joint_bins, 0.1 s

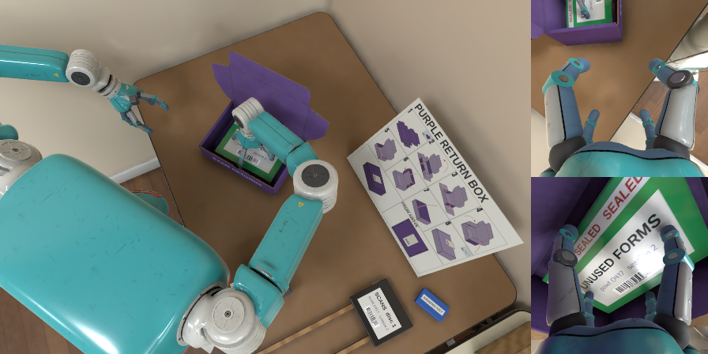R joints 82 19 -88 74 -95 73 71, 472 -23 36, 0 0 -100, -100 -2 0, 126, tips 0 -73 123, 72 0 123, 0 73 123, -73 0 123. L joints 48 90 -55 133 -83 48 -86, 354 257 158, 15 -49 -86, -75 -62 23, 100, tips 0 57 123, 57 0 124, 0 -56 123, -56 0 123. Torso joints 409. Base. Camera 122 -297 1018, 28 18 -94, 53 -85 -1

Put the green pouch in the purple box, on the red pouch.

134 133 132 134 133 134 130 255 128 128 128 127 128 129 128 128 128 128 128 128 128 128 128 128 128 128 128 202 128 128 128 128 128 128 128 128 128 128 128 128 128 128 128 128
